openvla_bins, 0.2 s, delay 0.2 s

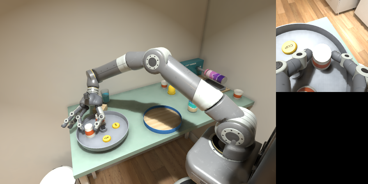R -247 176 770, 0 95 -31, -100 2 7, 38, tips 0 -32 175, 30 116 164, 0 29 178, -30 116 164. Base. Camera 614, -5 -85 -52

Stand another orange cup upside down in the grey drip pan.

128 127 128 128 128 128 58 128 128 128 128 128 128 128 128 128 128 128 128 128 128 128
